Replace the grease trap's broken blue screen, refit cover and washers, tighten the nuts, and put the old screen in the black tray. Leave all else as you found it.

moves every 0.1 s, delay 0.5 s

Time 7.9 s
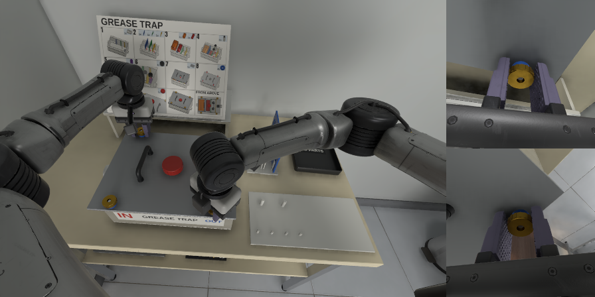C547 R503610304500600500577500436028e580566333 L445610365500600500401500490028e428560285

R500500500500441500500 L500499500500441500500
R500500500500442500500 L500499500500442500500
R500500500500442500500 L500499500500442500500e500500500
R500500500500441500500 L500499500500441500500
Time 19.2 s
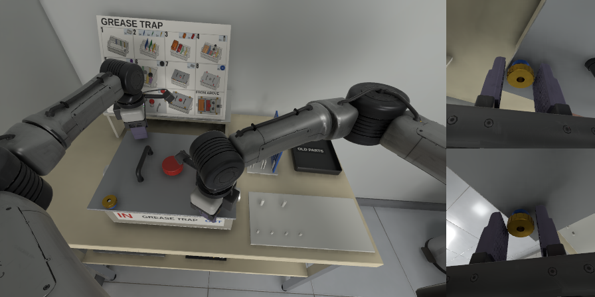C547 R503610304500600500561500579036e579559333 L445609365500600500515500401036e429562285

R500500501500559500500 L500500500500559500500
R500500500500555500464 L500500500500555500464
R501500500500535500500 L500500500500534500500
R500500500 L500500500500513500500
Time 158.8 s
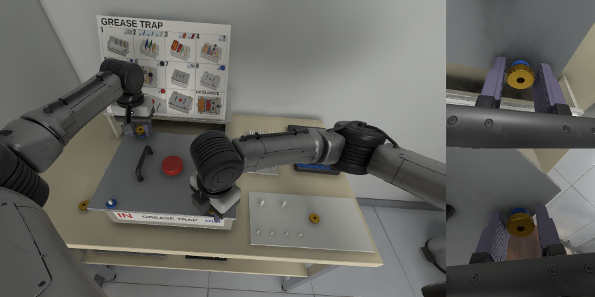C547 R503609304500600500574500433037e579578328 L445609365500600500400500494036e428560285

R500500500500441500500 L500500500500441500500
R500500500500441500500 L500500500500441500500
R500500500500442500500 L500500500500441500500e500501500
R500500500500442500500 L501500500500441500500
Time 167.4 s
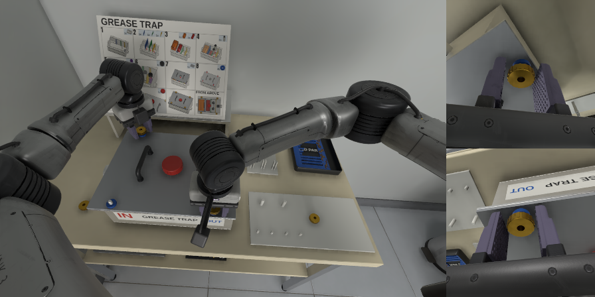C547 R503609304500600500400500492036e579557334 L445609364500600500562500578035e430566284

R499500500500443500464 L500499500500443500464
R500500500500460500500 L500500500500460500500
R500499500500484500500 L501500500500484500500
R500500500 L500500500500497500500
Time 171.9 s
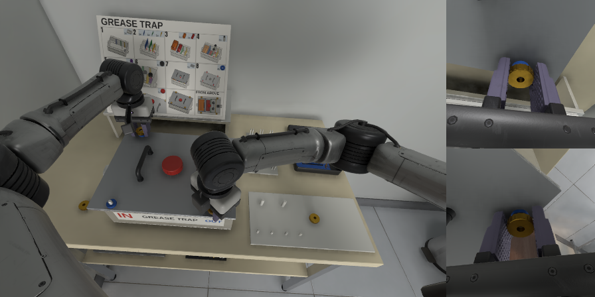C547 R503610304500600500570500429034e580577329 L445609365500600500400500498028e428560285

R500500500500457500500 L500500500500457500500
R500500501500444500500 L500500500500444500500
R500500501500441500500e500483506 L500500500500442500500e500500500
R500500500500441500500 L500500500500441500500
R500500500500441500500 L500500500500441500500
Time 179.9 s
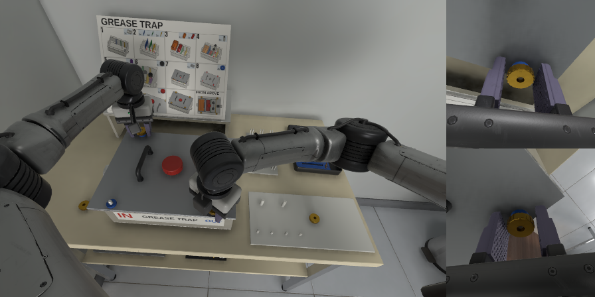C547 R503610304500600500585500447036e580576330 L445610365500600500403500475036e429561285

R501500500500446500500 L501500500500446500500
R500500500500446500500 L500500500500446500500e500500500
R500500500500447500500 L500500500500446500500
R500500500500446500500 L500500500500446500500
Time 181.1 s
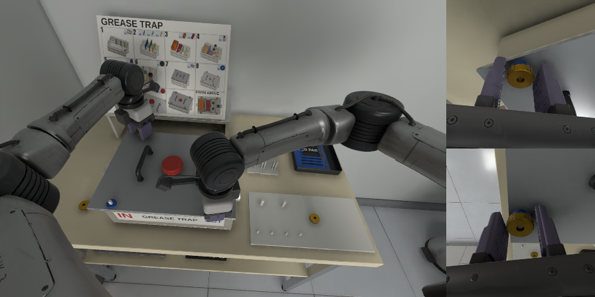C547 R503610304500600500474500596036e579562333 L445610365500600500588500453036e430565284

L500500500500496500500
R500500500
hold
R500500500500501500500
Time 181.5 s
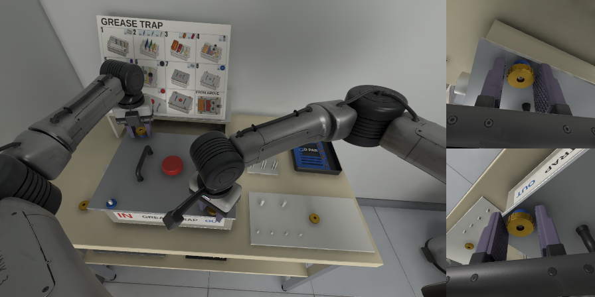C547 R503610304500600500412500548036e579559334 L445610365500600500595500531036e430566284

R500500500500514500500 L500500500500514500500
R500500500500536500500 L500500500500535500500
R500500500500550500500 L500500500500549500500
R500500500500553500500e500505499 L500500500500554500500e498494500
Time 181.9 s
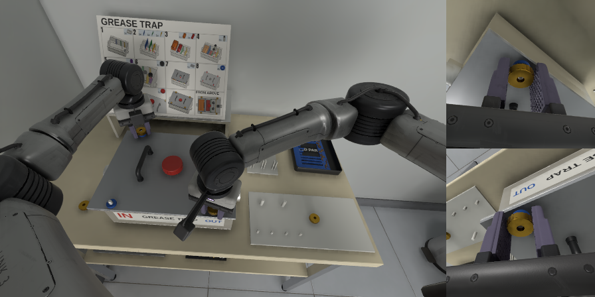C547 R503610304500600500405500533028e579558334 L445610365500600500589500546027e430566284

R500500500500554500500 L500500500500554500500
R500500500500554500500 L500500500500554500500
R500500500500554500500 L500500500500554500500
R500500501500554500500 L500500500500554500500
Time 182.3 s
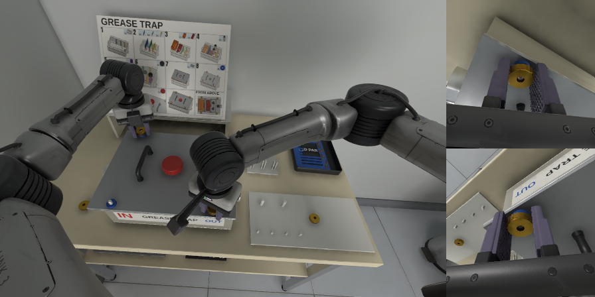C547 R503610304500600500416500555028e579560334 L445610365500600500597500524027e430566284

R500500501500554500500e500506498 L500500500500554500500e499496501
R500500501500554500500 L500500500500555500500
R500500501500554500500 L500500500500554500500
R500500501500555500500 L500500500500554500500
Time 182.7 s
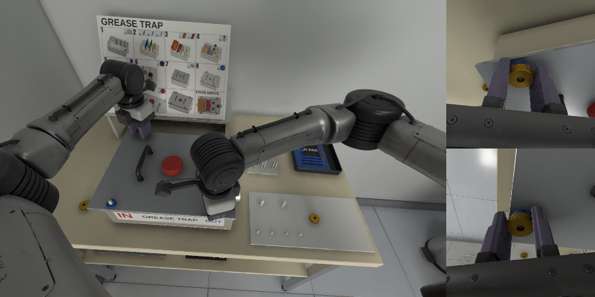C547 R503610304500600500480500598028e579562333 L445610365500600500585500447027e429564285

R500500501500554500500 L500500500500554500500e499496500
R500500501500554500500 L500500500500554500500
R500500501500554500500e500509497 L500500500500554500500
R500500500500554500500 L500500500500555500500
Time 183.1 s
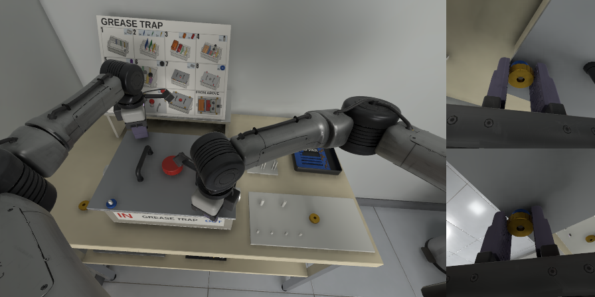C547 R503610304500600500556500583028e580566333 L445610365500600500521500402027e429563285

R500500500499555500500 L500500500500556500500
R500500500499556500500 L500500499500555500500
R500500500500542500500 L500500500500541500500e499496500
R499500499501519500500 L500500500500520500500
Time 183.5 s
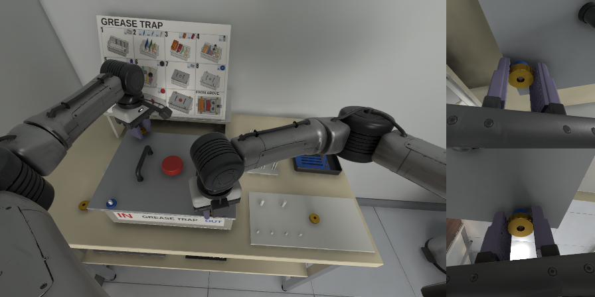C547 R503610304500600500599500517028e580571331 L445610365500600500445500416027e429562285

R499500500500506500500
Re500496501
R500500500500501500500
hold
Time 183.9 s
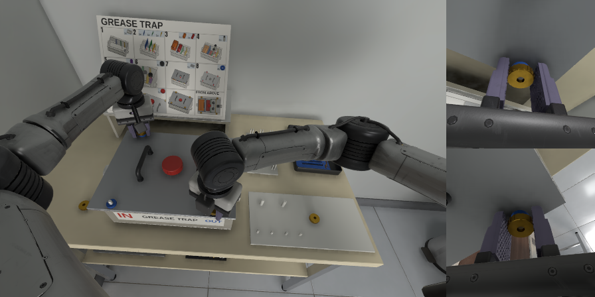C547 R503610304500600499581500441028e580576329 L445610364500600500402500481029e429561284

R500500500500501500510 L500500500500500500510
R500500500500501500508 L500500500500500500509
hold
hold
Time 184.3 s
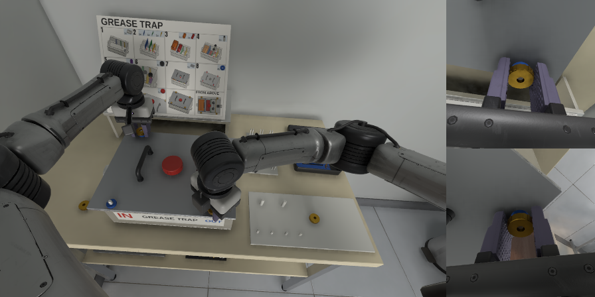C547 R503610304500600500570500429028e580577329 L445610365500600500400500498027e429560285

hold
hold
hold
R500495500 L500495500
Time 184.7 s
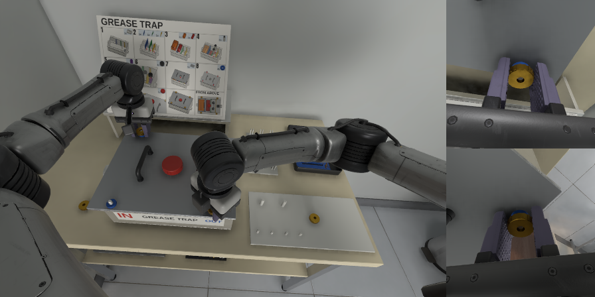C547 R503610304500600500570500429028e580577329 L445610365500600500400500498028e429560285

R500487500 L500486500
R504481501500496500500e501486506 L496480496500494500500
R512480503500491500508e509477512 L489480489500483500508
R528485505500485500500e523479517 L481486479500469500500
R544493508500479500500e539489519 L473494470500458500500
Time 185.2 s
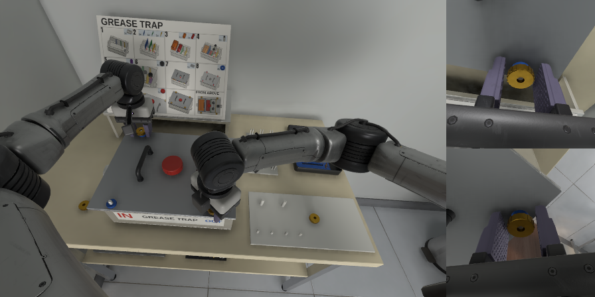C547 R503610304500600500570500428036e580577329 L445610365500600500400500498036e429560285

R553499509500473500500e550490520 L469500466500452500500
R557501509500469499500e554482519 L469501466500449500500
R558501511500465499500e556483515 L470500468500447500500
R558500511500463499500e558490510 L472500470500447499500
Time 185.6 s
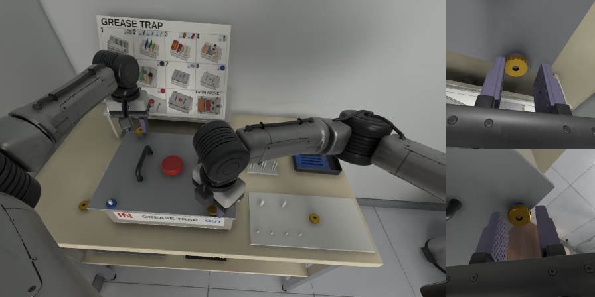C547 R505603304500600500574500433036e581571332 L443603362500600500401500486036e426558282

R559500510499462499500e561494505 L473500470500447499500
R559501510499460500500e563493500 L473500470499447500500
R558501511500459500500 L473500471499447500500
R558500511500460499500 L473501471500448500500
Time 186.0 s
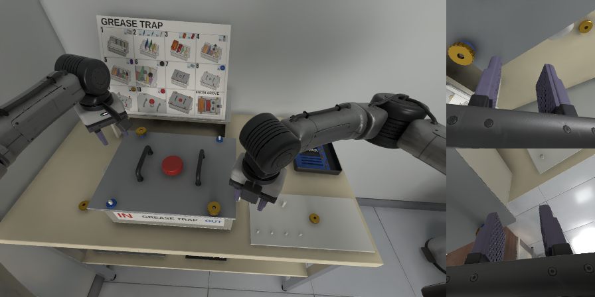C547 R526601307499600500594501465044e601565340 L431601349500600500432500427044e418557268

R556506510500460499500 L474507472500448500500
R552515509500461500500 L477518475500448500500
R540530507500462500500 L483532481500447500500
R523545504500464499500 L490544489500448500500
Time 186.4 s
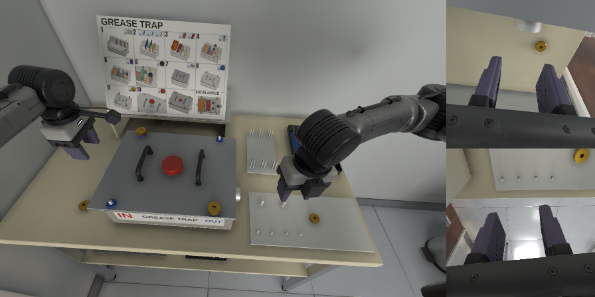C547 R551601311499600500598501520044e627561342 L418601336500600500504500400044e413555255

R509555501500466499500e510530488 L494551495500455500500e500510503
R502557500500468500500e502530491 L497554499500467500500
R500554500500473500500 L500553500500481500500
R500547501501479500500 L501551500
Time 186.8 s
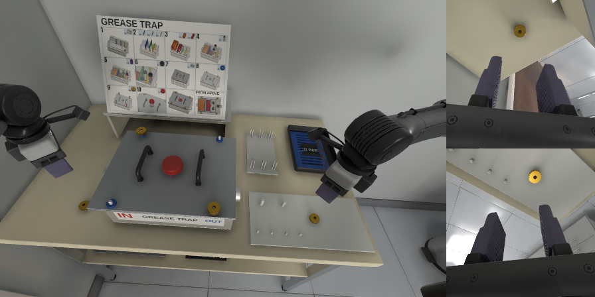C547 R575604315499600500570500572044e655559335 L407605325500600500573500432044e411555243

R500535500501486500500 L500540500500499500500
R500524500500493500500 L500527500
R500513500 L500514500
L500505500
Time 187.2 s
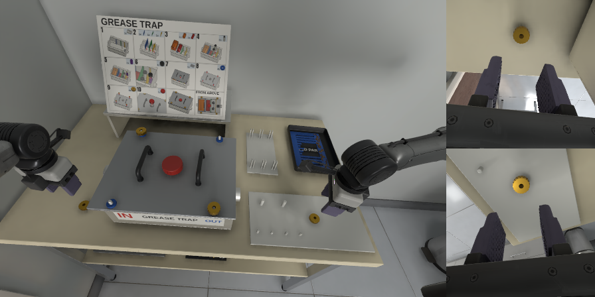C547 R581626316500600499526501597044e661570329 L404626322500600500599500490044e411559243

hold
hold
R500501500 L500501500
R500506500 L500505500
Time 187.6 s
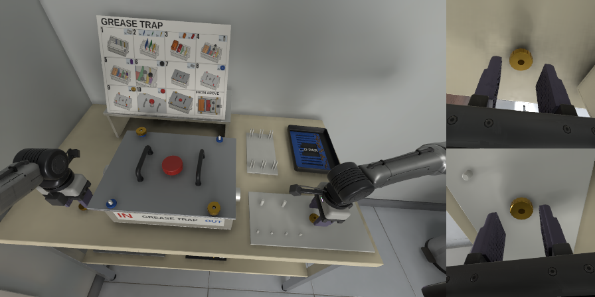C547 R581642316500600500504500600044e660577327 L404643322500600500600500496044e413566247

R500511500 L500510500
R500512500 L500513500
R500511501500500500460 L500512500500500500460
R500507500500500500460 L500507500500500500460
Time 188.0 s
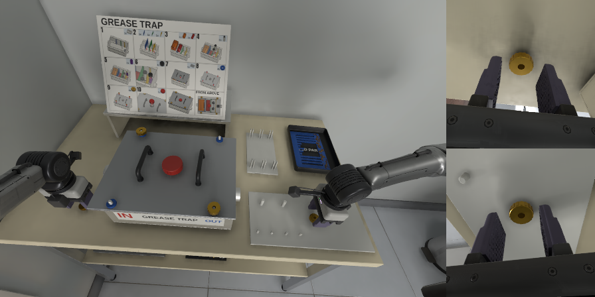C547 R581643316500600500504500600044e660578327 L404645322500600500600500496044e413566247

R500503500500500500460 L500502501500500500460
hold
L501500500500500500463
R500500500500500500463
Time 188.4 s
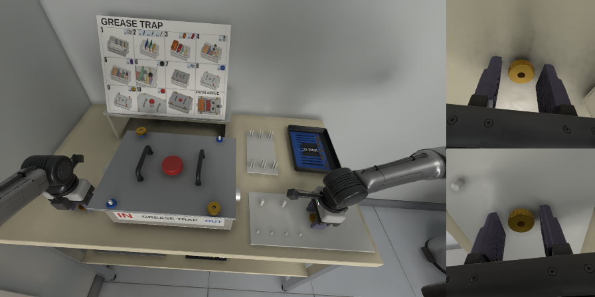C547 R581648316500600500504500600044e660580327 L404649322500600500600500496044e414568248

L500500500
hold
R500498500 L500499500
R500489500 L500493500
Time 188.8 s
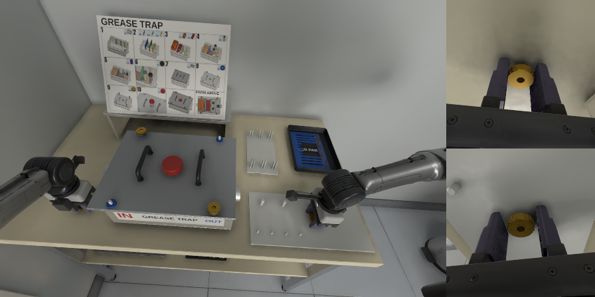C547 R581649316500600500504500600033e659581326 L404650322500600500600500496028e414569249

R500477500500499500500 L500483500
R500460501500491500500e502475509 L500469500
R499445501500482500500e501465512 L499456500
R499437501500474500500e501458512 L499449501500499500500
R499436501500468500500e500454511 L500448501500495500500
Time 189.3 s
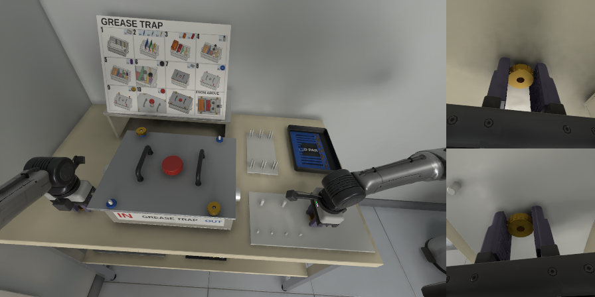C547 R581649316500600500504500600028e659581326 L404650322500600500600500496027e414569249

R494437504500462500500 L500449500500481500500
R485443509500459500500 L501452500500466500500
R467461518500457500500 L503455498500458500500e498486492
R452482527500456500500 L508460497500455500500e498486493
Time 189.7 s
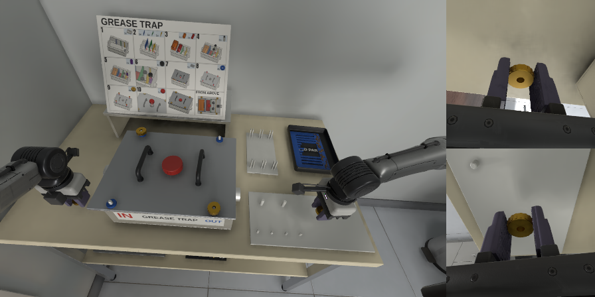C547 R581632316500600500490500600028e660571330 L404638322500600500600500496027e412564246

R444495532500454500500 L516469494500453500500
R443500532500453500500 L524479491500453499500
R444500532500454500500 L530490488500453499500
R444500533501454501500 L533497487500453499500
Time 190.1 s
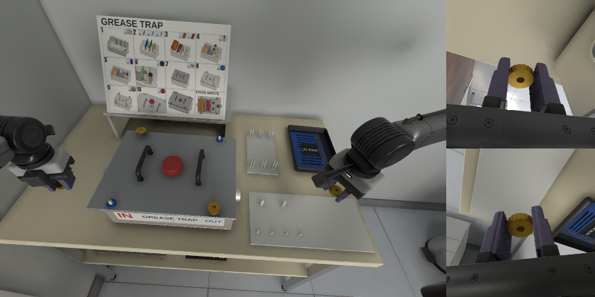C547 R578606318500600500441499581028e658552334 L404616322500600500597500523027e410557241

R444501533501455501500 L534500487500453500500
R444501533501457501500 L535501487500453500500
R444501533501460501500 L536501487500454499500
R445501533501462501500e442500492 L536500487500456499500
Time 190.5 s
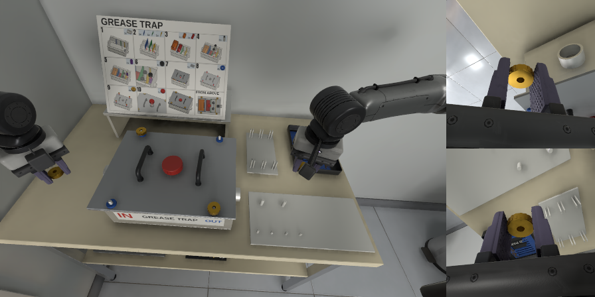C547 R556601331500600499403501526028e637548341 L411602319500600500561500579027e410552237

R448501531501467501500e443500488 L533500487500463499500e500498498
R454501527501474500500e447502485 L529500489500471500500e500495499
R466500521501482500500e458501486 L521499492500480500500
R479503513501490500500e474503490 L513501495500489499500e501501500
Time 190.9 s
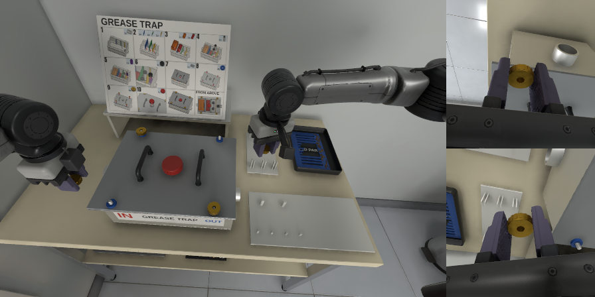C547 R533601345500600499408500461028e614549343 L425601313499600500496500600027e409552233

R492501507501496501500e487501496 L507500498500495499500
L502500500
R500502501500500500500
hold
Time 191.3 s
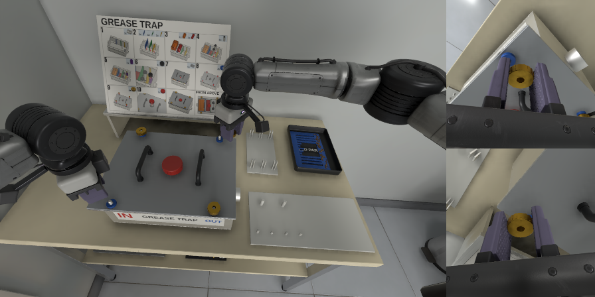C547 R511601359500600499437500422028e590549339 L439601308499600500444499583027e409551232

hold
L500500500
R500502500 L501502500
R500504500 L501504500
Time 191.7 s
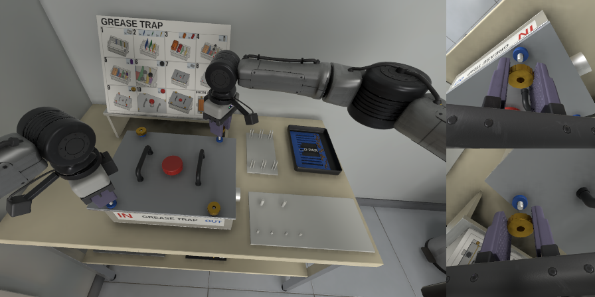C547 R505601362500600500445500417028e583549336 L443602306500600500436500577027e409551232

R500505500 L500504500
R500505500 L500504500
R500505500 L500505500
R500505500 L500505500
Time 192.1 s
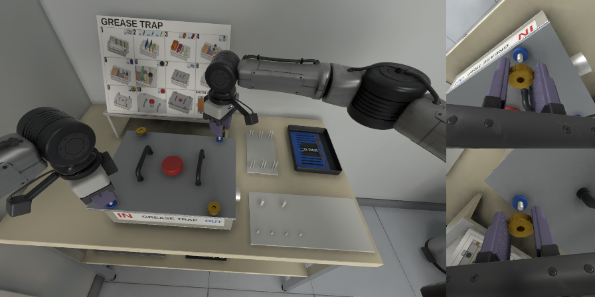C547 R505602362500600500445500417028e583550336 L443602306500600500436500577027e409551232

R500505500 L500505500
R499504500 L500505500
R499505501 L500505500
R500505501 L499504500
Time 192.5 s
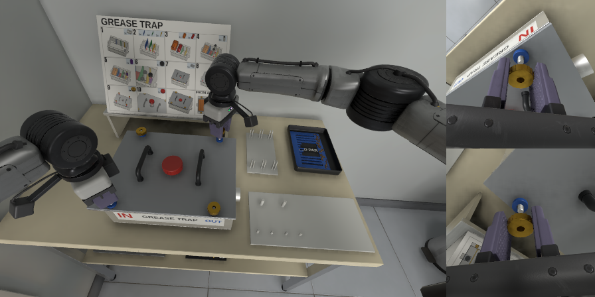C547 R505604362500600500445500417028e583551336 L443603306500600500436500577027e409551232

R500505500 L500504500
R500504500 L500505500
R500505500 L500505500
R500505500 L500504500
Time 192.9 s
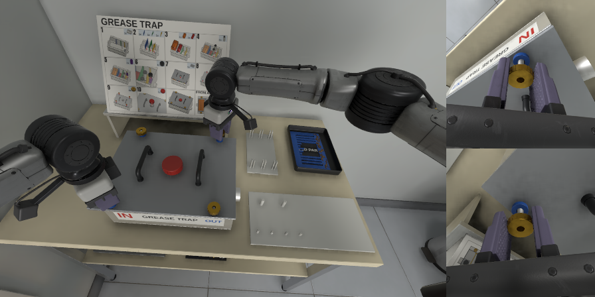C547 R505606362500600500445500417028e582552336 L443606306500600500436500577027e409552232

L500502500
L500501500
hold
hold
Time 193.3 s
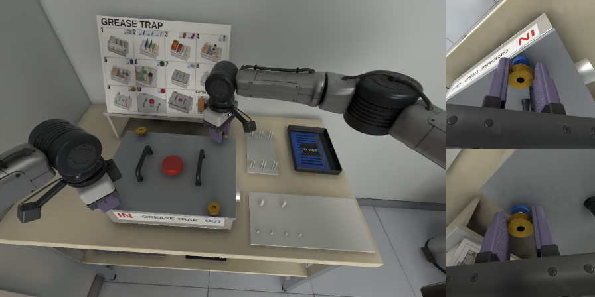C547 R505608362500600500445500417028e582553336 L443608306500600500436500577027e409552232

R500501500500524500500 L500501500500524500500
R500501500500548500500e500500500 L500501500500548500500
R500501500500558500500 L500501500500558500500
R500501500500559500500 L500501500500559500500
R500501500500558500500e499500500 L500501500500559500500
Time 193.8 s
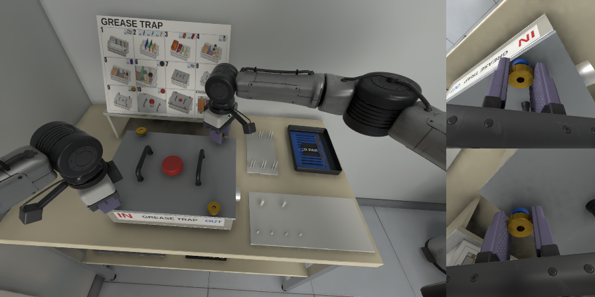C547 R505609362500600500445500417028e582554336 L443609306500600500436500577027e409553232

R500501500500558500500 L500501500500558500500
R499501500500559500500 L500501500500558500500
R499501500500559500500e500501499 L500501500500559500500
R499501500500558500500 L500501500500559500500
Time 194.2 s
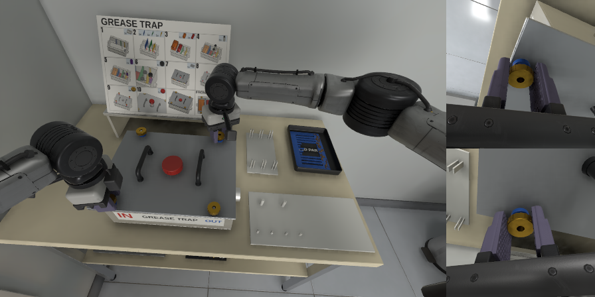C547 R505609362500600500405500469028e582554336 L443609306500600500497500600027e409553232

R499501500500559500500 L500501500500559500500
R499501500500559500500e498499500 L500501500500559500500
R499501500500558500500 L500501500500558500500e499498500
R499501500500558500500 L500501500500558500500
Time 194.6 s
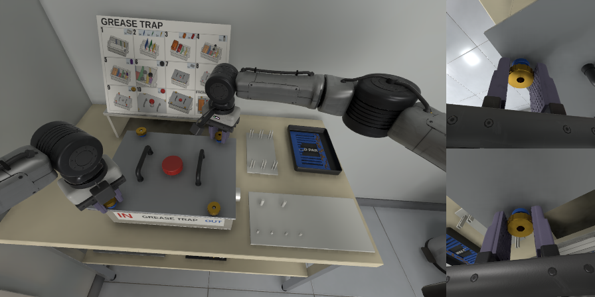C547 R505609362500600500415500552028e582555335 L443609306500600500574500567027e409553232

R499501500500559500500 L500501500500559500500
R499501501500559500500 L500501500500559500500
R499501501500559500500e500501499 L500501500500559500500
R499501501500559500500 L500501500500559500500
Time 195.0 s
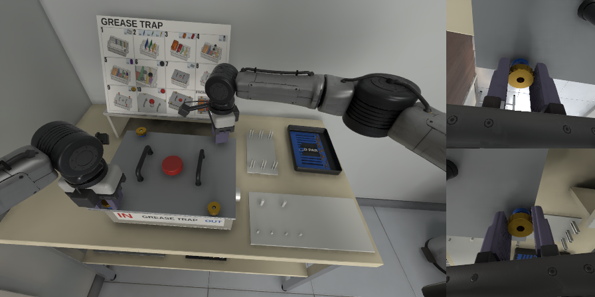C547 R505609362500600500484500599028e582555335 L443609306500600500599500487027e409553232

R499501501500559500500 L500501500500558500500
R499501501500558500500e501500499 L500501500500558500500
R500501501500559500500 L500501500500559500500
R500501501500558500500 L500501500500559500500
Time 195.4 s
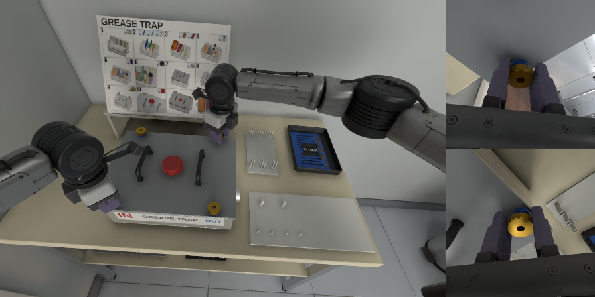C547 R505609362500600500565500576028e582555335 L443609306500600500554500416027e409552233

R500501501500559500500e501501500 L500501500500559500500
R500501501500559500500 L500501500500558500500
R500501501500559500500 L500501500500558500500
R500501501500558500500e499501500 L500501500500558500500
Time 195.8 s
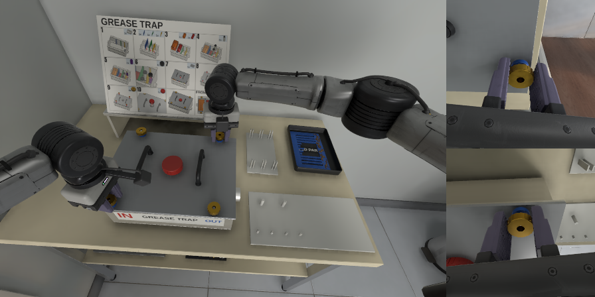C547 R505609362500600500600500500028e582555335 L443609306500600500471500404027e409552233

R500501501500555500500 L500501500500555500500
R500501501500535500500 L500501500500535500500
R500501500500513500500 L500501500500513500500
hold
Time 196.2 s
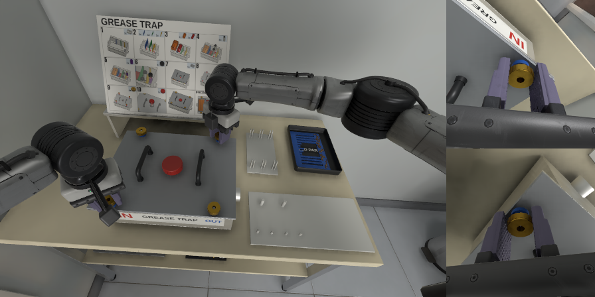C547 R505609362500600500565500424028e582556335 L443609306500600500408500460027e409552232

hold
R500501501500499500510 L500501500500500500510
R500501501500499500508 L500501500500500500509
hold
